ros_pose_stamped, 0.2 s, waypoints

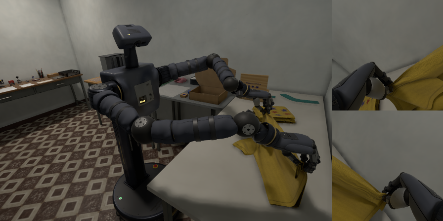R 826 -52 172, 38 18 -91, 82 38 42, 0, tips 16 39 124, 24 52 126, 4 51 126, -12 47 121, -28 49 109. L 674 276 172, 38 18 -91, -82 -38 -42, 1, tips 14 -35 125, 21 -50 126, 4 -52 126, -12 -48 122, -27 -49 110. Base. Camera 768 -598 561, -59 69 -42, 78 62 -8
right_pose: {position: {x: 0.8262, y: -0.0517, z: 0.1720}, orientation: {x: 0.525, y: 0.823, z: 0.182, w: 0.117}}
right_gripper: {position: 0.0000}
right_thumb: {thumb_x: 0.0164, thumb_y: 0.0387, thumb_z: 0.1243}
right_index: {index_x: 0.0236, index_y: 0.0520, index_z: 0.1262}
right_middle: {middle_x: 0.0038, middle_y: 0.0506, middle_z: 0.1257}
right_ring: {ring_x: -0.0125, ring_y: 0.0473, ring_z: 0.1212}
right_little: {little_x: -0.0276, little_y: 0.0488, little_z: 0.1095}
left_pose: {position: {x: 0.6738, y: 0.2762, z: 0.1722}, orientation: {x: -0.823, y: 0.526, z: -0.116, w: 0.181}}
left_gripper: {position: 0.0012}
left_thumb: {thumb_x: 0.0144, thumb_y: -0.0348, thumb_z: 0.1247}
left_index: {index_x: 0.0210, index_y: -0.0502, index_z: 0.1256}
left_middle: {middle_x: 0.0037, middle_y: -0.0518, middle_z: 0.1260}
left_ring: {ring_x: -0.0124, ring_y: -0.0476, ring_z: 0.1221}
left_little: {little_x: -0.0272, little_y: -0.0489, little_z: 0.1095}
base: {forward: 0.0000, left: 0.0000, turn_left: 0.000}

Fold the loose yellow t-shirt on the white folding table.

right_pose: {position: {x: 0.8191, y: -0.0555, z: 0.1645}, orientation: {x: 0.524, y: 0.822, z: 0.189, w: 0.123}}
right_thumb: {thumb_x: 0.0189, thumb_y: 0.0689, thumb_z: 0.1089}
right_index: {index_x: 0.0193, index_y: 0.0325, index_z: 0.1171}
right_middle: {middle_x: 0.0050, middle_y: 0.0417, middle_z: 0.1207}
right_ring: {ring_x: -0.0125, ring_y: 0.0475, ring_z: 0.1216}
right_little: {little_x: -0.0277, little_y: 0.0492, little_z: 0.1094}
left_pose: {position: {x: 0.6668, y: 0.2727, z: 0.1642}, orientation: {x: -0.821, y: 0.525, z: -0.120, w: 0.190}}
left_gripper: {position: 0.0000}
left_thumb: {thumb_x: 0.0194, thumb_y: -0.0691, thumb_z: 0.1089}
left_index: {index_x: 0.0189, index_y: -0.0307, index_z: 0.1167}
left_middle: {middle_x: 0.0047, middle_y: -0.0421, middle_z: 0.1209}
left_ring: {ring_x: -0.0124, ring_y: -0.0477, ring_z: 0.1220}
left_little: {little_x: -0.0276, little_y: -0.0493, little_z: 0.1095}
